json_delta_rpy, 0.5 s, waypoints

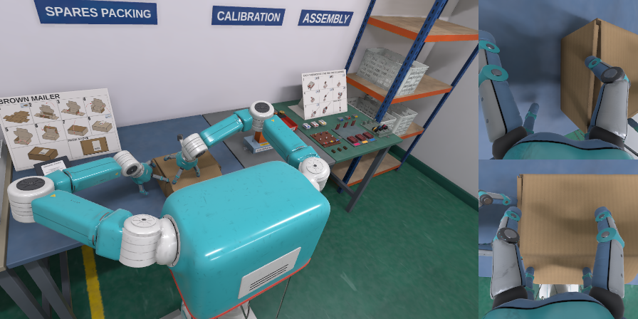R 452 16 905, 51 1 -86, -59 -72 -36, 126, tips 0 -73 123, 73 0 123, 0 75 122, -74 0 123. L 500 137 840, 35 -44 -82, 67 -50 55, 104, tips 0 58 123, 96 0 108, 0 -59 123, -95 0 110. Base. Camera -344 338 1663, 62 -47 -63, -51 -85 14

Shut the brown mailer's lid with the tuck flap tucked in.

{"right": {"position": {"x": 18.2, "y": 0.0, "z": 34.5}, "rotation": {"roll": 0.0, "pitch": -0.4, "yaw": -0.1}, "thumb": {"thumb_x": 0.0, "thumb_y": 0.7, "thumb_z": 0.4}, "index": {"index_x": -0.1, "index_y": 0.0, "index_z": 0.1}, "middle": {"middle_x": 0.0, "middle_y": -3.7, "middle_z": 1.2}, "ring": {"ring_x": 2.1, "ring_y": 0.0, "ring_z": 1.1}}, "left": {"position": {"x": -0.9, "y": 0.2, "z": -3.4}, "rotation": {"roll": 0.6, "pitch": 0.2, "yaw": -0.5}, "thumb": {"thumb_x": 0.0, "thumb_y": -1.4, "thumb_z": 0.7}, "index": {"index_x": -0.1, "index_y": 0.0, "index_z": 0.1}, "middle": {"middle_x": 0.0, "middle_y": -0.5, "middle_z": 0.2}, "ring": {"ring_x": 0.0, "ring_y": 0.0, "ring_z": -1.0}}}
